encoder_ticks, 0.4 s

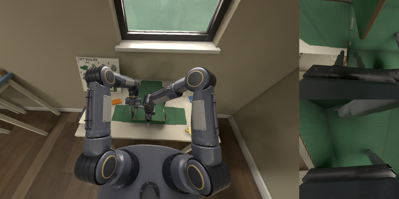R joints -16 64 19 101 -59 42 -11, 404 32 14, 2 0 -100, 100 -1 2, 110. L joints -5 63 -3 78 -11 82 15, 411 152 53, -66 1 -75, -2 -100 0, 31. Torso joints 526. Base. Head 3 54. Camera 45 5 750, 59 4 -81, 6 -100 0
1868,2772,2262,3194,1382,2531,1921,110,1996,2765,2011,2936,1919,2987,2214,31,526,0,0,2048,2088,2663

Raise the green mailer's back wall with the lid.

1877,2782,2267,3183,1391,2538,1905,110,1991,2758,2011,2932,1915,2975,2216,46,525,0,0,2048,2087,2663
